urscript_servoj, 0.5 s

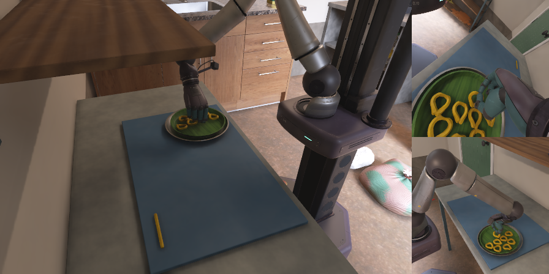R joints 59 38 27 97 17 68 -128, 415 -180 49, 0 0 -100, 12 99 0, 0, tips 17 37 107, 19 51 108, 7 44 69, -10 41 62, -21 40 56. Torso joints 553. Base. Camera 766 574 586, -36 -73 -59, -90 44 -1
servoj([1.0335, 0.6708, 0.4640, 1.6903, 0.3004, 1.1808, -2.2304])
rq_move(255)
set_thumb([0.017, 0.037, 0.107])
set_index([0.019, 0.051, 0.108])
set_middle([0.007, 0.044, 0.069])
set_ring([-0.010, 0.041, 0.062])
set_little([-0.021, 0.040, 0.056])
set_torso([0.553])
set_base([0.000, 0.000, 0.0000])

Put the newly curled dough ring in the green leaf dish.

servoj([1.0093, 0.7160, 0.4653, 1.7332, 0.3005, 1.0878, -2.2392])
set_thumb([0.018, 0.040, 0.106])
set_index([0.020, 0.048, 0.106])
set_middle([0.007, 0.043, 0.070])
set_ring([-0.010, 0.041, 0.061])
